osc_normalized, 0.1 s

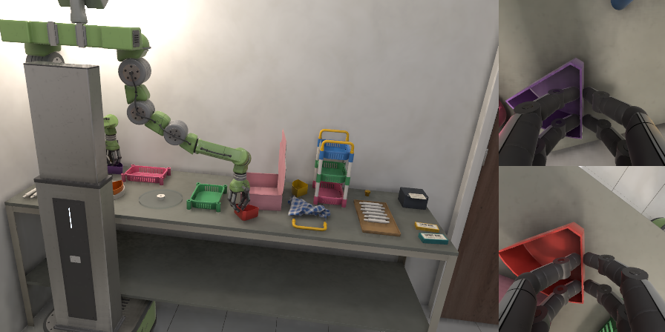R 146 -650 812, 0 0 -100, -56 83 0, 1, tips 18 -8 147, 18 9 147, -18 8 147, -18 -8 148. L 544 166 809, 0 0 -100, 33 94 0, 1, tips 18 7 147, 18 -10 147, -18 -9 147, -18 8 147. Base. Camera -1467 -865 1635, 93 10 -35, 13 -99 5

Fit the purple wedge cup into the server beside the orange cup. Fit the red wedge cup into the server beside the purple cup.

[-0.001, 0.000, 0.134, 0.000, 0.000, 0.000, 1.00, 0.000, 0.039, -0.020, 0.000, -0.055, -0.029, 0.000, -0.053, -0.030, 0.000, 0.054, -0.032, 0.001, -0.003, 0.117, -0.005, 0.000, 0.007, 0.99, 0.000, -0.042, -0.017, 0.000, 0.054, -0.024, 0.000, 0.053, -0.025, 0.000, -0.031, -0.020, 0.000, 0.000, 0.000]
